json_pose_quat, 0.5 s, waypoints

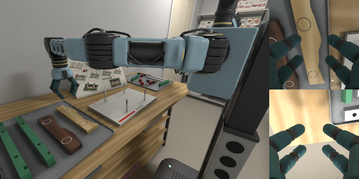R 269 -461 115, 0 0 -100, 96 -30 0, 25, tips 19 -21 131, 19 20 131, -19 21 131, -19 -21 131. L 608 357 116, -1 -1 -100, -18 -98 2, 36, tips 19 26 131, 19 -26 131, -19 -26 131, -19 26 131. Base. Camera 48 628 376, 49 -78 -39, -84 -54 4
{"right": {"position": [0.269, -0.461, 0.115], "rotation": [0.002, 0.805, 0.593, -0.001], "gripper": 0.025, "thumb": [0.019, -0.021, 0.131], "index": [0.019, 0.020, 0.131], "middle": [-0.019, 0.021, 0.131], "ring": [-0.019, -0.021, 0.131]}, "left": {"position": [0.608, 0.357, 0.116], "rotation": [0.008, 0.996, -0.089, -0.005], "gripper": 0.036, "thumb": [0.019, 0.026, 0.131], "index": [0.019, -0.026, 0.131], "middle": [-0.019, -0.026, 0.131], "ring": [-0.019, 0.026, 0.131]}, "base": [0.000, 0.000, 0.000]}

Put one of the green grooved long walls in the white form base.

{"right": {"rotation": [0.001, 0.805, 0.594, -0.001], "index": [0.019, 0.021, 0.131]}, "left": {"position": [0.612, 0.362, 0.113], "rotation": [0.000, 0.996, -0.092, 0.000]}}
